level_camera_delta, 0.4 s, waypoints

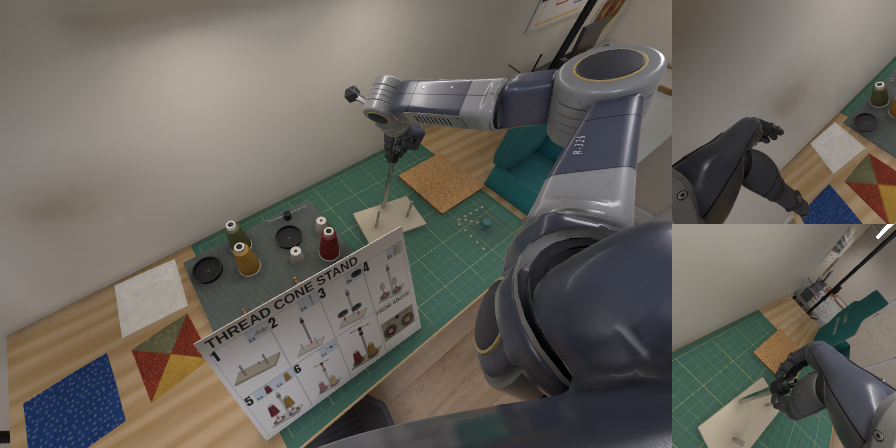R 155 505 585, -1 100 0, 67 0 74, 19, tips 15 28 124, 24 61 126, 6 62 125, -10 43 56, -22 42 51. L -508 368 157, 0 100 0, 39 0 -92, 96, tips 15 12 123, 21 -106 124, 4 -106 125, -13 -107 122, -28 -104 102. Base. Head -23 54. Camera 738, 0 81 58, 100 0 0

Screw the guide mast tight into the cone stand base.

R502499500499590499485t500512497i499494498m500499499r500500500l500500500 L501500500500500500500 B500500500 E501500
